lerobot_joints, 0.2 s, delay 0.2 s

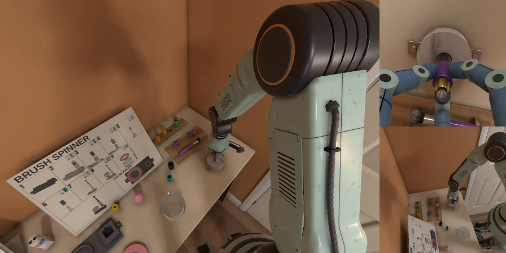R joints 3 24 124 -6 26 -95, 379 -33 80, -1 -5 -100, -14 99 -5, 14, tips 0 -15 146, 14 7 145, -13 7 145. Torso joints 282. Base. Camera 45 189 729, 62 -18 -77, -28 -96 0
{"j1.pos": 2.8, "j2.pos": 24.0, "j3.pos": 123.6, "j4.pos": -6.2, "j5.pos": 25.8, "j6.pos": -95.1, "grip.pos": 10, "thumb_x.pos": 0.0, "thumb_y.pos": -14.9, "thumb_z.pos": 145.9, "index_x.pos": 13.6, "index_y.pos": 6.9, "index_z.pos": 145.2, "middle_x.pos": -12.5, "middle_y.pos": 7.0, "middle_z.pos": 145.1, "t1.pos": 282.4, "forward.pos": 0.0, "left.pos": 0.0, "turn_left.pos": 0.0}

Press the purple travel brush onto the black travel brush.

{"j1.pos": 2.8, "j2.pos": 23.4, "j3.pos": 123.7, "j4.pos": -6.1, "j5.pos": 26.3, "j6.pos": -95.3, "grip.pos": 16, "thumb_x.pos": 0.0, "thumb_y.pos": 12.1, "thumb_z.pos": 127.9, "index_x.pos": -19.4, "index_y.pos": -11.2, "index_z.pos": 118.2, "middle_x.pos": 20.5, "middle_y.pos": -11.1, "middle_z.pos": 118.0, "t1.pos": 281.8, "forward.pos": -0.1, "left.pos": 0.1, "turn_left.pos": 0.0}
